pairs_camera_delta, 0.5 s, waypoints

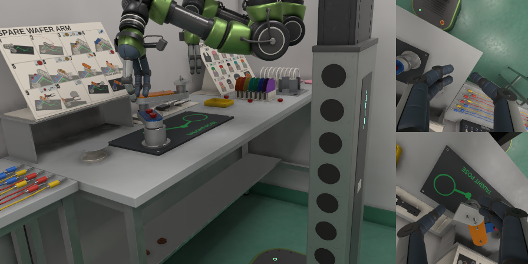R -16 -237 1377, 5 95 30, 16 29 -94, 62, tips 0 -40 145, 12 39 146, -12 39 146. L -150 -96 915, 6 95 31, -22 31 -92, 31, tips 0 25 145, 12 -24 146, -12 -24 146. Base. Camera 403, -6 -95 -30

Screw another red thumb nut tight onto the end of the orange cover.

R: position x=+158 y=-2 z=+139 rotation rx=+1.7 ry=+28.9 rz=+8.6 grip=+1 thumb thumb_x=+0 thumb_y=+0 thumb_z=+0 index index_x=+0 index_y=+0 index_z=+0 middle middle_x=+0 middle_y=+0 middle_z=+0 | L: position x=+0 y=+0 z=+0 grip=-1 thumb thumb_x=+0 thumb_y=+0 thumb_z=+0 index index_x=+0 index_y=+0 index_z=+0 middle middle_x=+0 middle_y=-1 middle_z=+0 | base forward=+0 left=+0 turn_left=+0.0
